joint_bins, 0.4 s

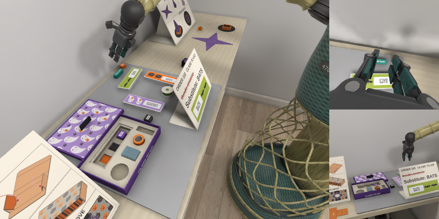R joints 116 45 50 95 73 65 92, 892 -378 126, 42 -31 -85, -61 -80 -1, 36. Torso joints 596. Base. Camera 760 438 561, -7 -70 -71, -99 12 -2

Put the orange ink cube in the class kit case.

122 141 121 119 121 114 120 82 128 128 128 128
